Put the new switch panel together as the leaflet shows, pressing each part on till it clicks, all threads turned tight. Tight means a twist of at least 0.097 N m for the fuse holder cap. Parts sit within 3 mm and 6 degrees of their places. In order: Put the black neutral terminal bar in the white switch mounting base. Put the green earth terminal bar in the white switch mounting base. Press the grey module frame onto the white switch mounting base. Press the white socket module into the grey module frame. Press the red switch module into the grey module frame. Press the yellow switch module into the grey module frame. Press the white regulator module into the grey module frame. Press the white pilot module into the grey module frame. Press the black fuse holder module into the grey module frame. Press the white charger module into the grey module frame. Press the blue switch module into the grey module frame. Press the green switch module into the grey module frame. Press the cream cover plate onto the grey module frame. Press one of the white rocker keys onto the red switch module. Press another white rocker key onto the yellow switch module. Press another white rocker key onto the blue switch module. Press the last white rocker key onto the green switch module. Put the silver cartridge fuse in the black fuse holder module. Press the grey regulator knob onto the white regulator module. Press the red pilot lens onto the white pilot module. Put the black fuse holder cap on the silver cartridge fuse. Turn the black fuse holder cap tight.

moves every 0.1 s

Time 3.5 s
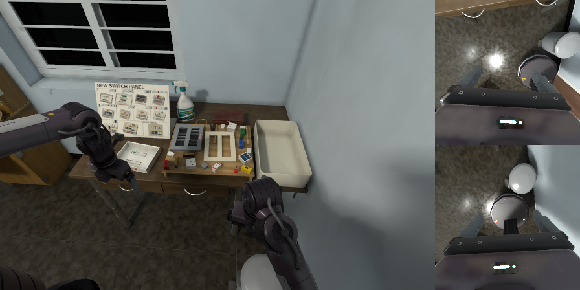C546 R521655303500600500596500471110e551631224 L413655344500600500596500471110e380558284 E517546

R501499499 L501499499
L502498491
L503498480
R500500498 L504498468
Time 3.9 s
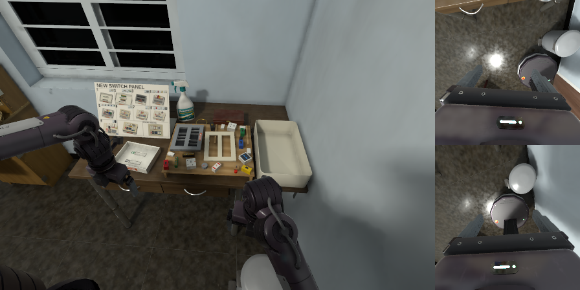C546 R521655303500600500596500471110e551631223 L414655338500600500596500471110e378558281 E517546

L506497460
L506497462
L505498470
L504499482
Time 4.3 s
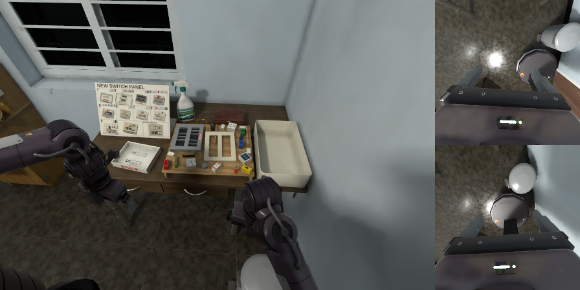C546 R521655304500600500596500471110e551631224 L416654325500600500596500471110e374558272 E517546

hold
hold
hold
hold
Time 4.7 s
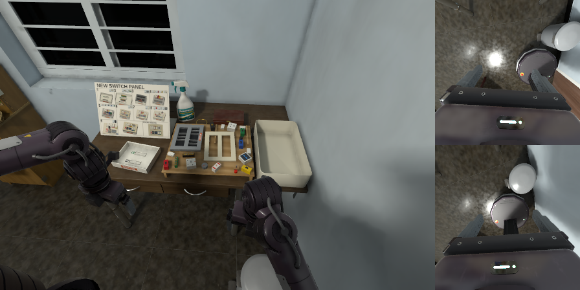C546 R521655303500600500596500471110e551631224 L416654324500600500596500471110e374558270 E517546

hold
R501499498 L501499498
L501498497
hold
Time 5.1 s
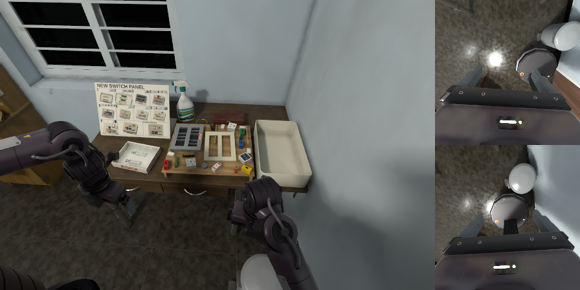C546 R521655303500600500596500471110e551631224 L416654323500600500596500471110e373558270 E517546

hold
hold
L501499498 B501501500
B502502501
B502503501
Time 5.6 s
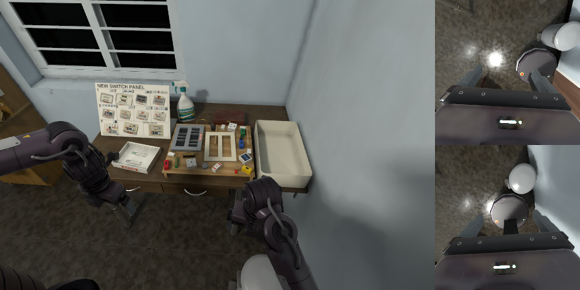C546 R521655303500600500596500471110e551631224 L416654323500600500596500471110e373558270 E517546

hold
B501501500
B502501500
hold
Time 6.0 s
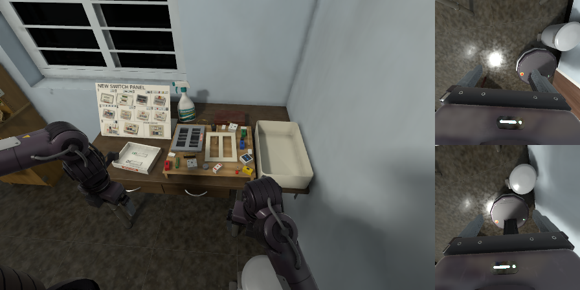C546 R521655303500600500596500471110e551631224 L416654323500600500596500471110e373558270 E517546

B502502501
B503504501
B504504501
B504504502
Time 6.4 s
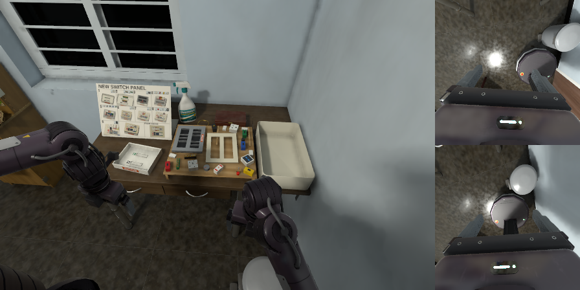C546 R521655303500600500596500471110e551631224 L416654323500600500596500471110e374558270 E517546

B504505502
B505506502
B506506502
B506506502
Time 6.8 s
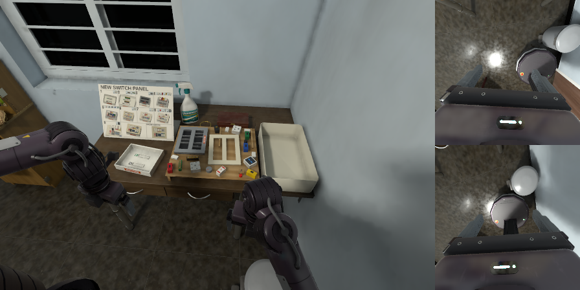C546 R521655303500600500596500471110e551631224 L416654323500600500596500471110e374558270 E517546

B506507502
B506507502
B506507502
B507507502
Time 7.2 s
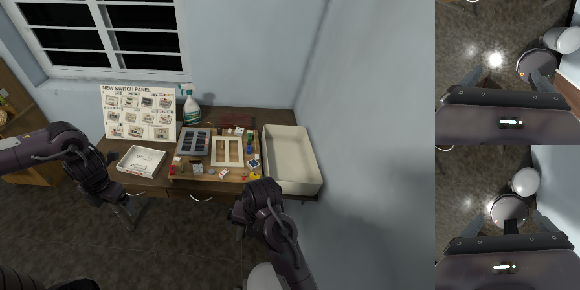C546 R521655303500600500596500471110e552631223 L416654323500600500596500471110e374558270 E517546

B507508502
B507508502
B507508502
B507508503
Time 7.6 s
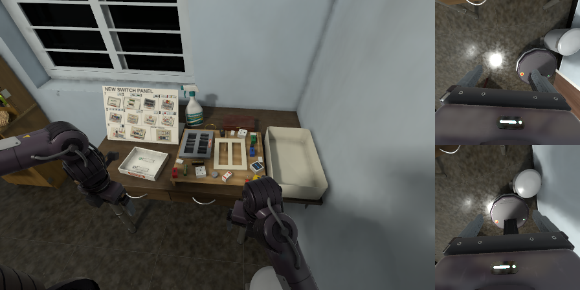C546 R521655303500600500596500471110e552631223 L416654323500600500596500471110e374558269 E517546

B507507503
B507507502
B507507502
B507507502
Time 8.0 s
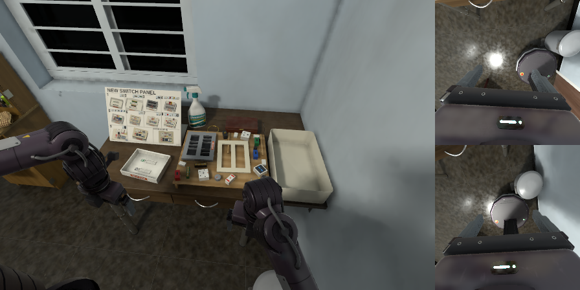C546 R521655303500600500596500471110e551631223 L416654323500600500596500471110e374558270 E517546

B506507502
B506507502
B505506502
B505505502
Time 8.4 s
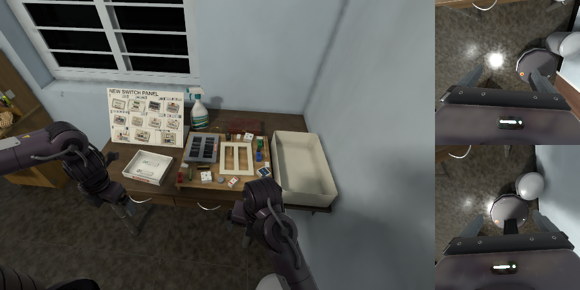C546 R521655303500600500596500471110e552631223 L416654323500600500596500471110e374558269 E517546

B505505501
B504505501
B503504501
L500499499 B503503501
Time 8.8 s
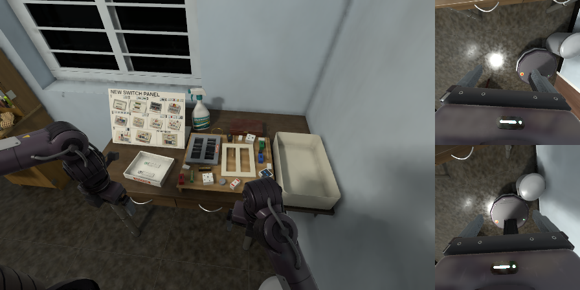C546 R521655303500600500596500471110e551631224 L416654323500600500596500471110e373558270 E517546

B503502501
B502502501
hold
hold
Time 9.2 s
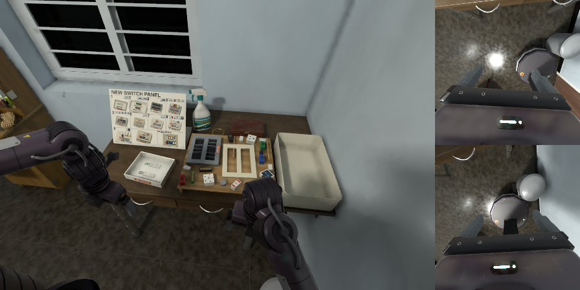C546 R521655303500600500596500471110e551631224 L416654323500600500596500471110e373558270 E517546

hold
hold
hold
hold
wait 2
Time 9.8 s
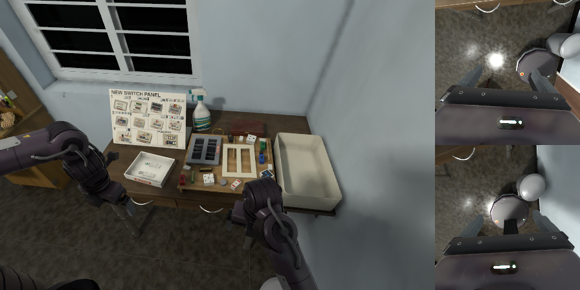C546 R521655303500600500596500471110e551631224 L416654323500600500596500471110e373558270 E517546

hold
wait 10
R501499501501499499500
R502498507504497498500
R504498514507494496500
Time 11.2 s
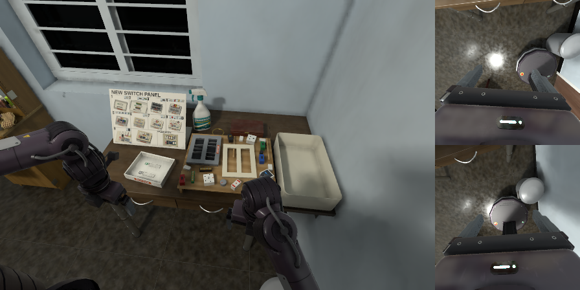C546 R521654306503600504597498475110e552631225 L416654323500600500596500471110e373558270 E517546

R505497520510490494500
R506495526512487492500
R506493531514484491500
R506492536516481489500
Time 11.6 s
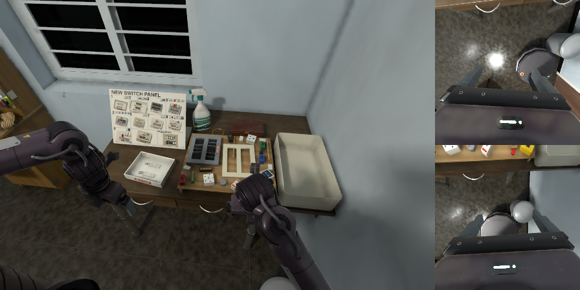C546 R523652319513596524599488495110e560629231 L416654323500600500596500471110e373558270 E517546

R506491538517478488500
R506490540517475486500
R506490539516473485500
R508492537514472484500
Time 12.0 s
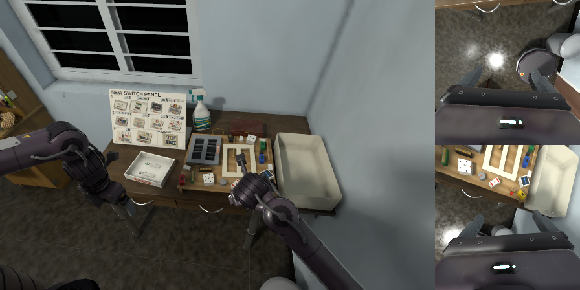C546 R526648337518583553589464527110e574623241 L416654323500600500596500471110e373558270 E517546

R511496534512470483500e537474523
R516499530509469482500e539468522
R524503524504470482500e538465519
R534508517500471482500e537462515
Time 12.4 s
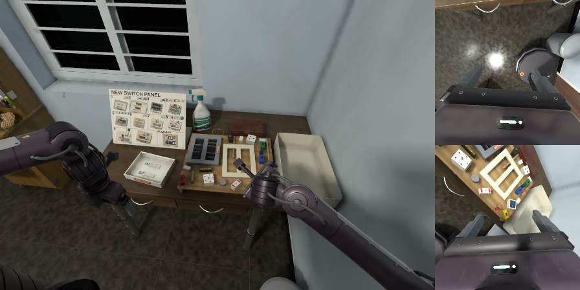C546 R534649349511573568555439557110e591609250 L416654323500600500596500471110e373558270 E517546

R545511511496473482500e537458511
R557511504492477483500e535456507
R501499498500500500500
hold
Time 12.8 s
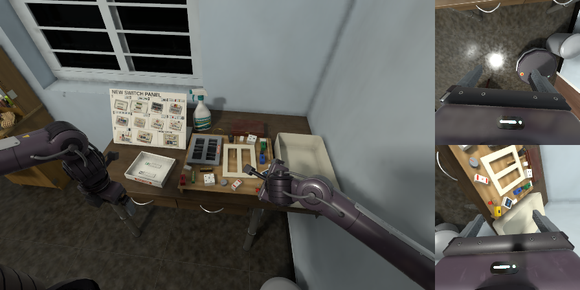C546 R541652351508573567539435566110e600601252 L417654323500600500596500471110e374558270 E517546

R501501499
L501500499
hold
L501499499
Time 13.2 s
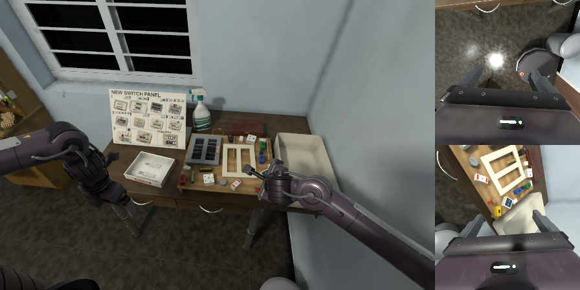C546 R541652351508574567539436566110e599601253 L417654323500600500596500471110e374558270 E517546

E502509
E507530
E512551
E514557
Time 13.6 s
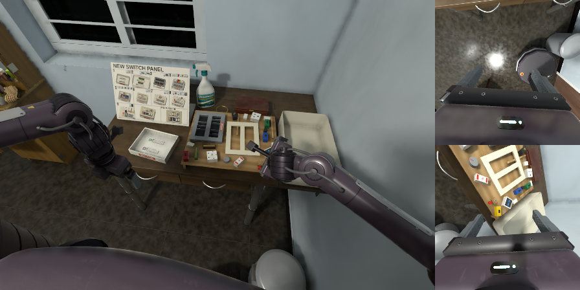C554 R545649351510574567541436564110e600598251 L420651327500600500595500468110e375555275 E518553

E510543
hold
hold
hold
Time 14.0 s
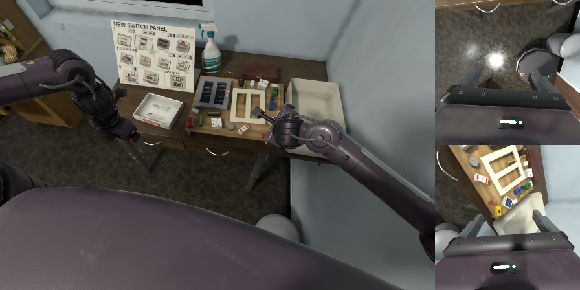C560 R548646351512574567543436563110e600595249 L422648331500600500594500466110e376552280 E520560

hold
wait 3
B500504500
B500510500
B500518500
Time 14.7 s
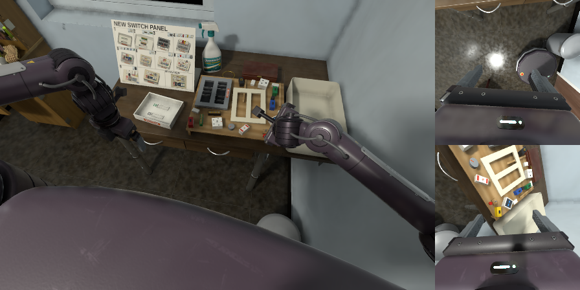C560 R548646351512573567543436563110e598595250 L422648331500600500594500466110e374552280 E520560

B500526500
B500534500
B500540500
B500545500
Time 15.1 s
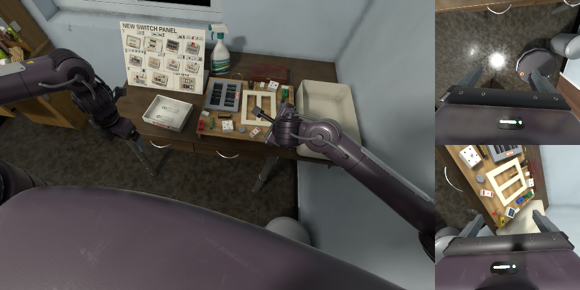C560 R547646351512573567543436563110e599595250 L422648331500600500594500466110e375552280 E520560

B500548500
B500552500
B500555500
B500556500
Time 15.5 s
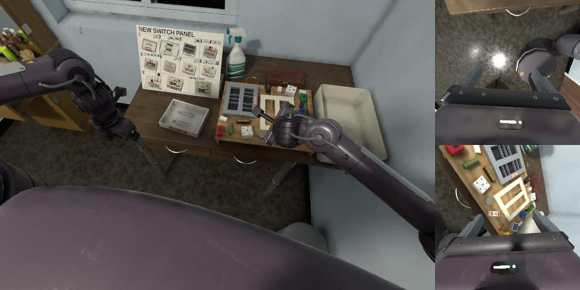C560 R547646351512574567543436563110e599595250 L422648331500600500594500466110e375552280 E520560

B500556500
B500555499
B500553499
B500550500
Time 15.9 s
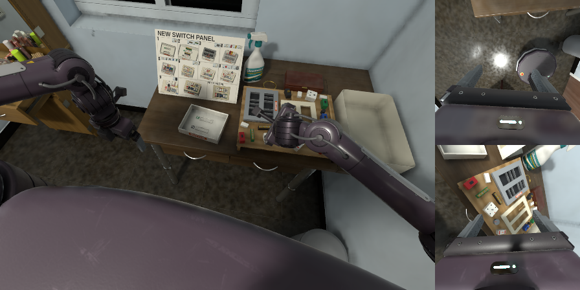C560 R548646351512574567543436563110e601595249 L422648331500600500594500466110e376552280 E520560

B500546500
B500541500
B500535500
B500528500
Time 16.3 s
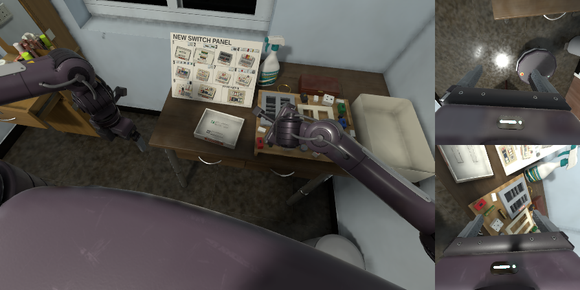C560 R548646351512574567543436563110e601595249 L423648330500600500594500466110e377552280 E520560

B500521500
B500513500
B500505500
hold
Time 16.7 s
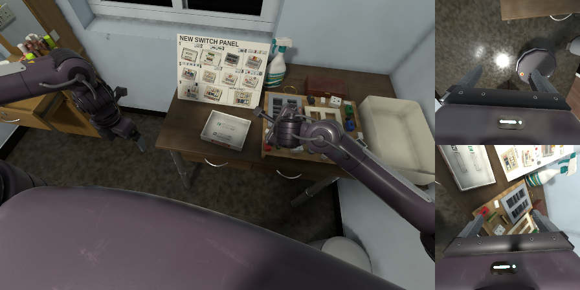C560 R549646351512574567543436563110e601595249 L423648330500600500594500466110e377552280 E520560

hold
hold
hold
hold
